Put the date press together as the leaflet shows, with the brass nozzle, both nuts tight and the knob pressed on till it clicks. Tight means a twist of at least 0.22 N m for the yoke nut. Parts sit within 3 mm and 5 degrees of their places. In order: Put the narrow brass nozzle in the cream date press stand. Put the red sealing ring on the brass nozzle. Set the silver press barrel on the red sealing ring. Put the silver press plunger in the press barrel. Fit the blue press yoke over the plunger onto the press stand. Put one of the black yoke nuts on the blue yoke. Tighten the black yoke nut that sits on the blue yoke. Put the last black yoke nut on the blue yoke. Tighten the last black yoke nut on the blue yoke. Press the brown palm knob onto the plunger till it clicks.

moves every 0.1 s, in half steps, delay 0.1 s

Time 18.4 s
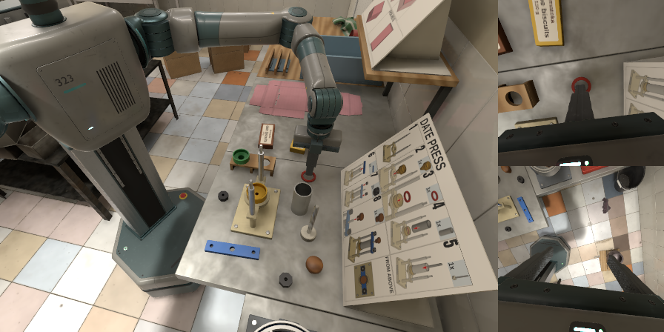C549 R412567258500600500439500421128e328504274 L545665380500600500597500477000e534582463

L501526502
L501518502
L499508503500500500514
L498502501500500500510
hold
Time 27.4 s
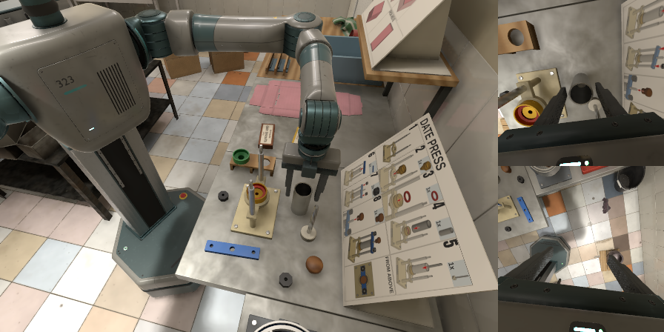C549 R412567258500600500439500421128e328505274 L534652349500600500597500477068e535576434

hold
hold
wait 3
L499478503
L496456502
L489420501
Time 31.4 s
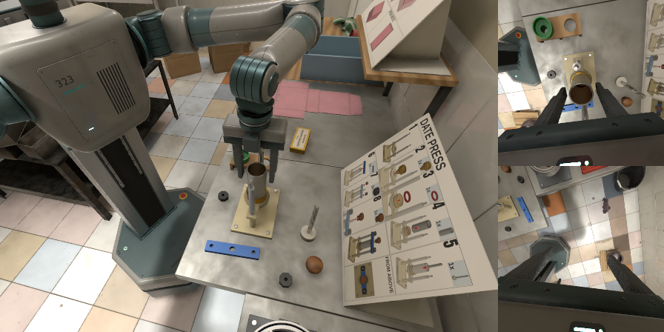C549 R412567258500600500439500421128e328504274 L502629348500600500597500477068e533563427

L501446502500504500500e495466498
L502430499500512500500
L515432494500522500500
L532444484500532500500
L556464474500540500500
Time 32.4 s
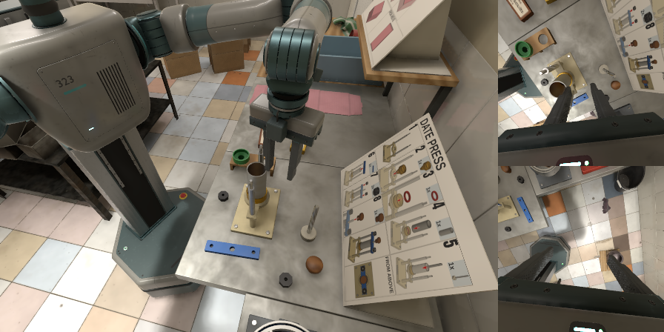C549 R412567258500600500439500421128e328504274 L517616339499600500583501444040e532558423

L584540449499546498500
L576546456499546498500
L560544464499546498500
L542540477499548498500
L523530487499540498500
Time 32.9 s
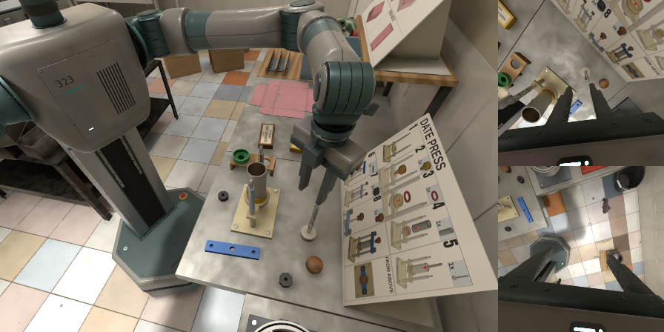C549 R412567258500600500439500421128e328504274 L534624329499600501561501421040e530564414

hold
hold
hold
hold
hold
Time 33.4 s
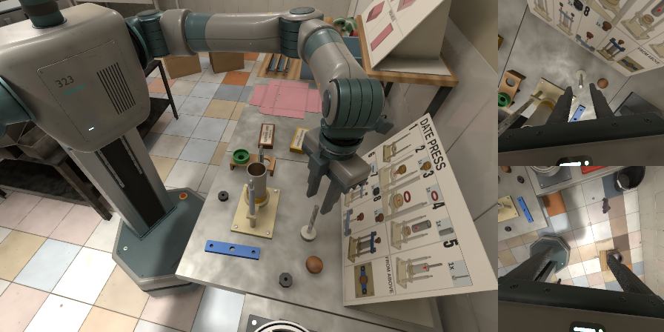C549 R412567258500600500439500421128e328504274 L537628327500600501546501411040e530567412

L501512502
L501528502497500499500
L502548504
L500558504
L500556504e502528499
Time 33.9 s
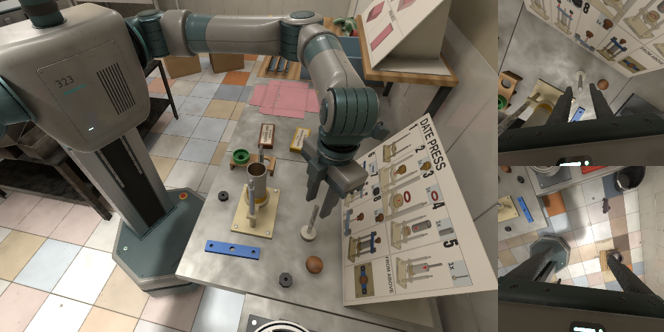C549 R412567258500600500439500421128e328504274 L537634327500600500546500411040e531570412

L499546503e500518496
L499526503e499508494
L499514503e499508498
Le499504494
hold
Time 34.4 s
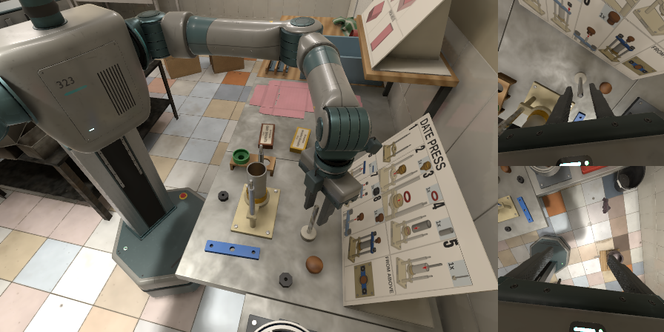C549 R412567258500600500439500421128e328505274 L537641327500600500546500411040e531572413

hold
L499498503500500500460
hold
hold
hold
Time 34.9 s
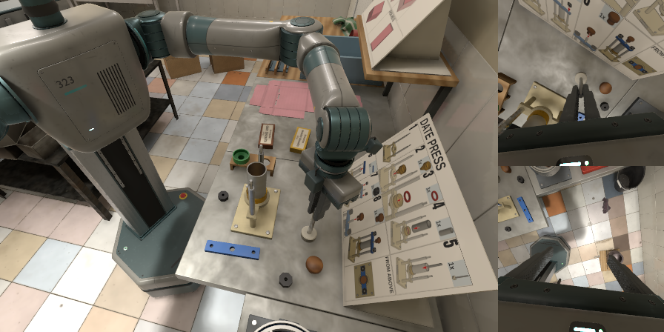C549 R412567258500600500439500421128e328505274 L537641327500600500546500411011e531572413

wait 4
L500496504
hold
hold
hold
L499478503500504500500
L497454504500508500500
L494420506500514500500
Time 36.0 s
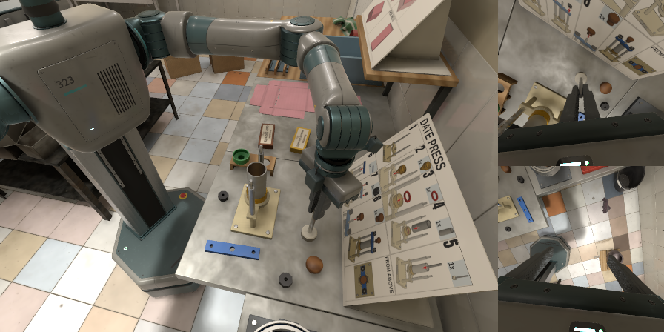C549 R412567258500600500439500421128e328505274 L537638327500600500544500410011e531571413

L488392511500518500500
L477376520500522500500
L464370529500524500500
L451372536500524500500
L444374540500524500500
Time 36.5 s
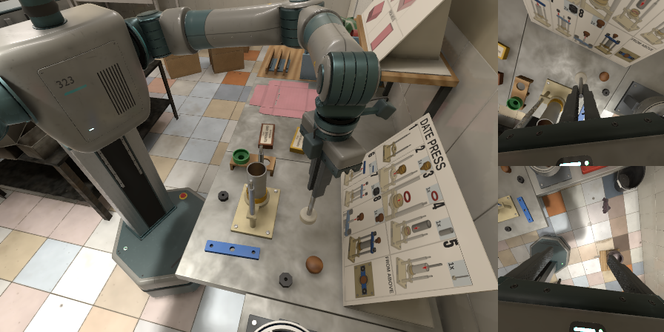C549 R412567258500600500439500421128e328505274 L532615331500600499530499405011e530559416

L438376541500526500500e492432523
L433380544500526500500e486414524
L423390547501526502500e483414528
L412404551503524501500e480414529
L403438556503524501500e483430535
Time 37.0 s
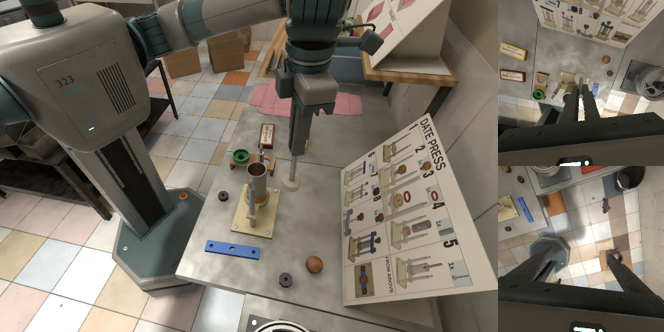C549 R412567258500600500439500421128e328504274 L518591339501600499513499401011e528542422

L401472557501524502500e490454535
L417504548501526502500
L440520536501524502500
L466520521501518502500
hold
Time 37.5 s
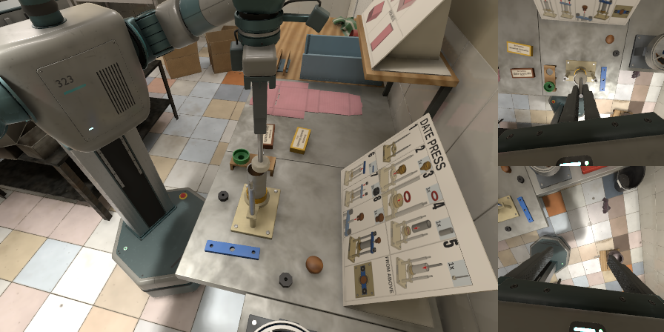C549 R412567258500600500439500421128e328504274 L503590348501600500496500400011e527537428

hold
hold
hold
L497500504
L496504505
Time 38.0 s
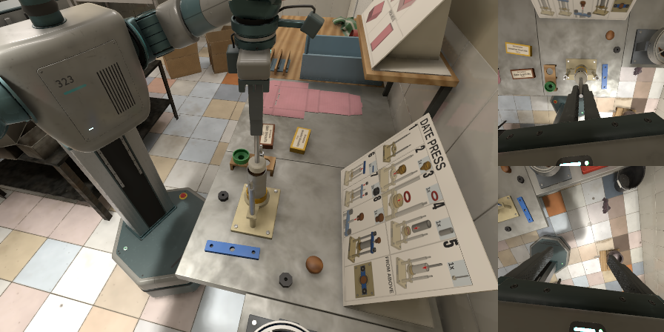C549 R412567258500600500439500421128e328504274 L502591348500600500494500400011e527538428

L496508505
L496510505
L497510504
L497508504
L499508503
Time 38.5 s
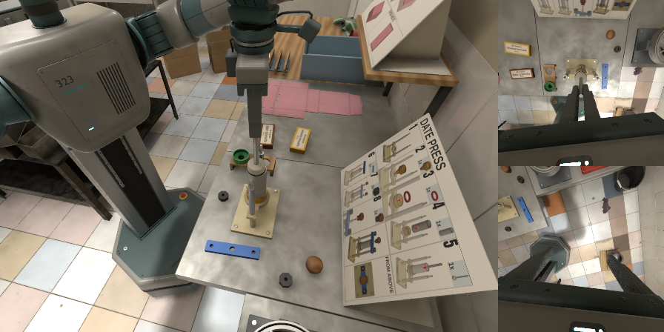C549 R412567258500600500439500421128e328504274 L501593348500600500494500400011e528539428

L499508503
L499508503
hold
hold
hold
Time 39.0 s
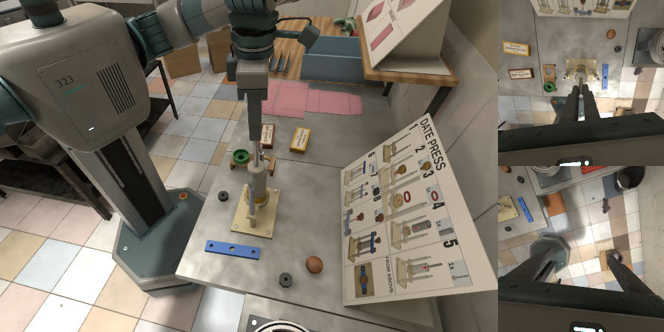C549 R412567258500600500439500421128e328504274 L501594348500600500494500400011e528540428

hold
L499516503
L499538503
L499566503
L499582503e513542499
L499588503
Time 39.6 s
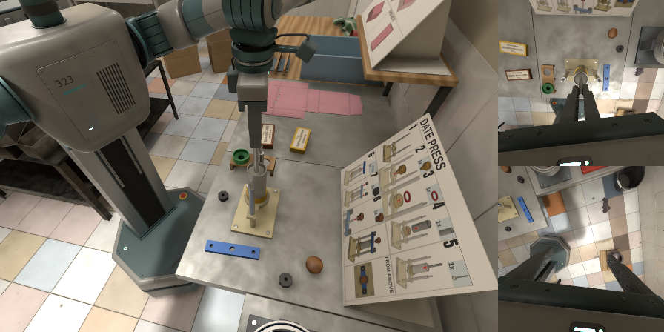C549 R412567258500600500439500421128e328504274 L501603348500600500494500400011e530544428

L499586503
L497568504
L497548504
L497526504
L499512503500500500529
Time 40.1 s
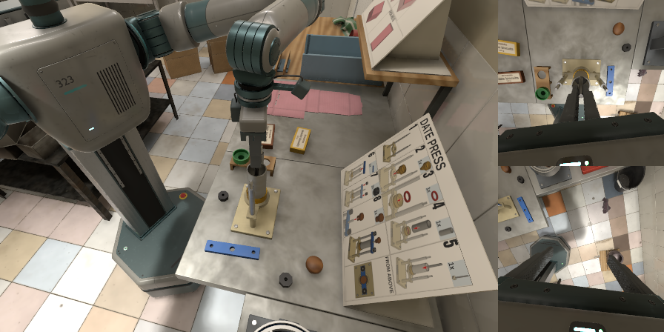C549 R412567258500600500439500421128e328504274 L501617348500600500494500400011e531551428

hold
hold
hold
L499496503
L499478503
L499460503
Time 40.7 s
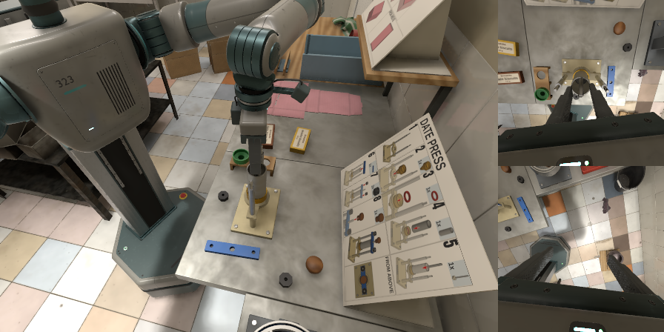C549 R412567258500600500439500421128e328504274 L501617348500600500494500400040e532552428

L498440501
L493432499
L474440487500502500500e486462478
L451460470e482468455
L434494450500504500500e480482431
